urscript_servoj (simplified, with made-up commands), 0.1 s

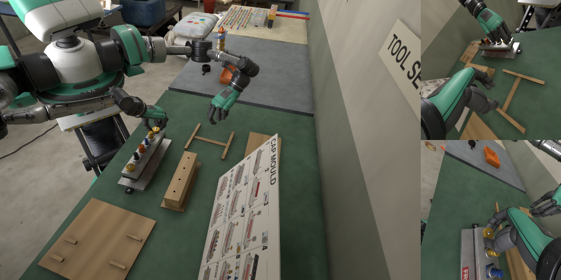R joints 109 15 -101 113 98 -41 -2, 306 157 92, -1 1 -100, -11 99 1, 21, tips 15 29 124, 24 65 126, 6 65 125, -10 40 62, -21 39 56. L joints 59 77 -40 92 119 -94 -74, 435 367 134, -1 0 -100, 0 100 0, 31, tips 15 -24 125, 24 -70 126, 7 -70 126, -10 -40 66, -21 -39 60. Torso joints 232. Base. Camera 968 -104 702, -56 46 -70, 60 80 4
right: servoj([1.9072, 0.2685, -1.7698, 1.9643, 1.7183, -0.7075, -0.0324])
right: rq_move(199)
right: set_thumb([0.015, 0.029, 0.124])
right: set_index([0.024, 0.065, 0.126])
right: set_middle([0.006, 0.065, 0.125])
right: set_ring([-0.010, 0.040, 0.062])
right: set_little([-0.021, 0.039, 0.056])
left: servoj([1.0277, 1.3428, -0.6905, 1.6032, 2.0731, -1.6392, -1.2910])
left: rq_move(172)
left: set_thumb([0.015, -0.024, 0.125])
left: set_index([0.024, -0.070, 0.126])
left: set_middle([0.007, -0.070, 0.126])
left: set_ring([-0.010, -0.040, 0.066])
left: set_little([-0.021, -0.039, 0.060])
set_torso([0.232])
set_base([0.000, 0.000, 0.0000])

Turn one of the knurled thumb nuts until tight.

right: servoj([2.0059, 0.2589, -1.8420, 2.0367, 1.5203, -0.6425, 0.3706])
right: rq_move(239)
right: set_thumb([0.017, 0.050, 0.117])
right: set_index([0.022, 0.052, 0.121])
right: set_middle([0.006, 0.057, 0.121])
right: set_ring([-0.010, 0.040, 0.060])
right: set_little([-0.021, 0.040, 0.055])
left: servoj([1.0277, 1.3397, -0.6918, 1.6006, 2.0706, -1.6393, -1.2912])
left: set_middle([0.007, -0.071, 0.126])
left: set_little([-0.021, -0.039, 0.059])
set_base([0.000, 0.000, 0.0001])
